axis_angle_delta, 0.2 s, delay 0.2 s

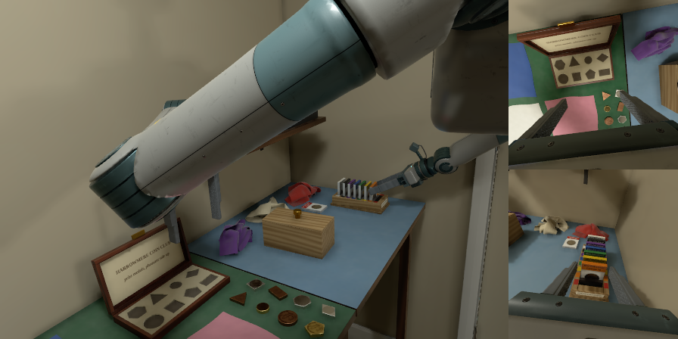R 444 -629 83, 87 1 -50, 1 -100 0, 76. L 614 122 217, 0 0 -100, 0 -100 0, 128. Base. Camera 8 659 589, 59 -75 -30, -80 -60 -8

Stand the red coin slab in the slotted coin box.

right position: -0.5 0.4 2.6; rotation: 0.67 -0.72 -0.16 0.1
left position: 0.0 0.0 0.0
base: 0.0 0.0 0.0
